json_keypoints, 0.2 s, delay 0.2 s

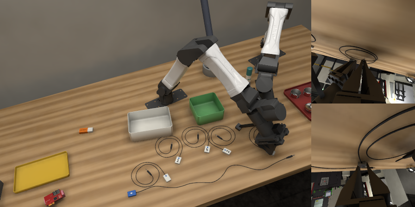R 521 -96 833, 58 29 -76, -45 89 0, 19. L 432 -42 846, 68 -20 -71, 20 98 -8, 5. Camera 910 -663 1738, -66 24 -71, 44 89 -11
{"right": {"points": [452.2, -131.4, 924.9, 530.1, -113.4, 833.4, 512.6, -78.8, 833.4]}, "left": {"points": [350.4, -18.3, 931.0, 434.2, -29.9, 845.1, 429.4, -54.0, 847.2]}}

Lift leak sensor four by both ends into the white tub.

{"right": {"points": [446.9, -132.8, 961.2, 520.3, -113.8, 867.1, 508.1, -87.7, 867.3]}, "left": {"points": [348.5, -15.2, 950.7, 433.5, -32.7, 867.2, 428.8, -52.1, 868.9]}}
